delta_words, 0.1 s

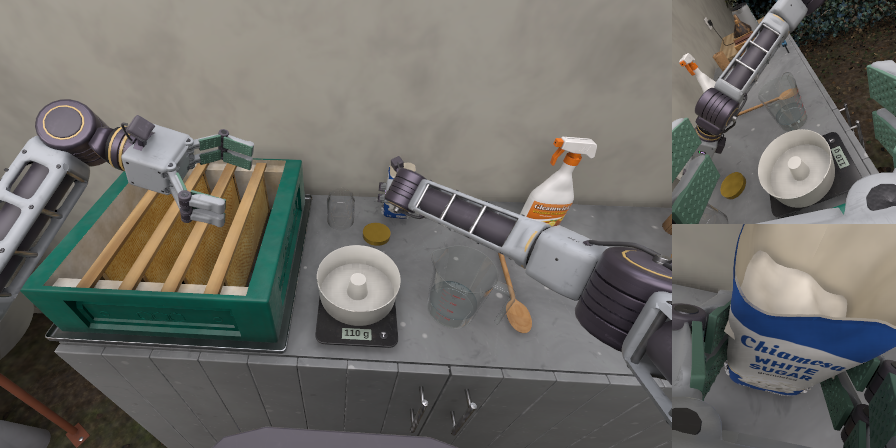R 173 581 737, 11 64 76, 99 0 -15, 72. L -144 305 414, 95 28 -12, -15 11 -98, 112. Camera 1464, 0 68 73, 100 0 0

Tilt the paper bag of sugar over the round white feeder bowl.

R left 2 up 30 near 6 tipaway 0 close 9 L near 1 tipaway 0
